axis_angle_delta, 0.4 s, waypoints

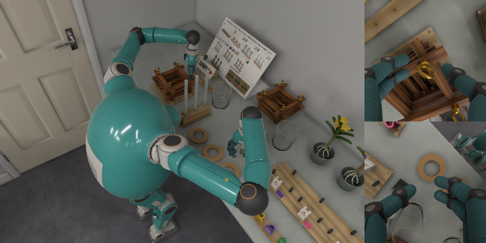R 305 -313 206, -1 -1 -100, -70 71 0, 25, tips 0 -22 146, 12 21 147, -12 20 146. L 445 260 140, -1 0 -100, -57 -82 0, 46, tips 0 32 146, 12 -31 146, -12 -31 146. Base. Camera -232 -705 1178, 34 53 -78, 85 -53 1

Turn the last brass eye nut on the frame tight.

right position: 0.0 0.0 0.0; gripper: 2.5; thumb: 0.0 0.1 0.0; index: 0.0 0.0 0.0; middle: 0.0 0.0 0.0
left position: 0.0 0.9 4.1; gripper: 4.6; thumb: 0.0 0.0 0.0; index: 0.0 0.0 -0.1; middle: 0.0 0.0 0.0
